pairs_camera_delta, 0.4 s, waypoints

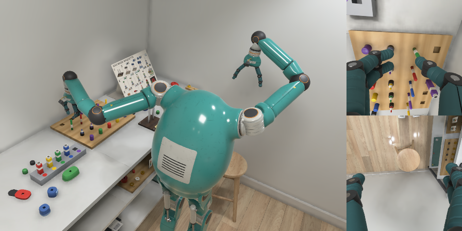R 406 -194 1582, -10 83 55, -85 -36 39, 126, tips 0 -75 146, 12 74 147, -12 74 147. L -578 -9 1644, -17 80 57, -86 -41 32, 34, tips 0 27 146, 12 -25 146, -12 -25 146. Base. Camera 1896, 9 -83 -55

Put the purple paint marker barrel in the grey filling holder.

R: position x=+0 y=+0 z=+0 | L: position x=-10 y=-51 z=+90 rotation rx=+0.9 ry=+0.1 rz=+0.9 grip=+1 thumb thumb_x=+0 thumb_y=+0 thumb_z=+0 index index_x=+0 index_y=+0 index_z=+0 middle middle_x=+0 middle_y=+0 middle_z=+0 | base forward=+0 left=+0 turn_left=+0.0
